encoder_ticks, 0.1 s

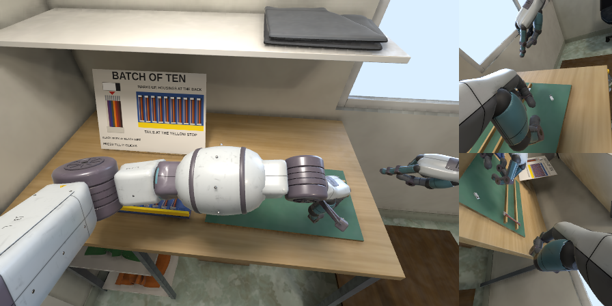R joints 66 93 -68 104 132 -19 -85, 616 -555 92, 41 -10 -91, 57 80 17, 0, tips 45 96 117, 40 131 153, 8 50 80. L joints 85 14 -86 111 37 -65 45, 524 -268 59, -1 -5 -100, -58 81 -4, 9, tips 24 -38 133, 26 -79 136, 9 -55 93. Torso joints 469. Base. Head 0 46. Camera 203 0 631, 70 0 -72, 0 -100 0
2797,3106,1277,3236,3546,1827,1077,0,45,96,117,40,131,153,8,50,80,3015,2206,1064,3307,2469,1304,2557,9,24,-38,133,26,-79,136,9,-55,93,469,0,0,2048,2047,2568

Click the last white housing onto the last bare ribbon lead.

2797,3106,1276,3236,3549,1827,1075,0,44,96,118,40,135,151,8,50,80,2981,2134,1045,3267,2366,1262,2626,9,24,-38,133,26,-79,135,9,-55,92,470,0,0,2048,2047,2568
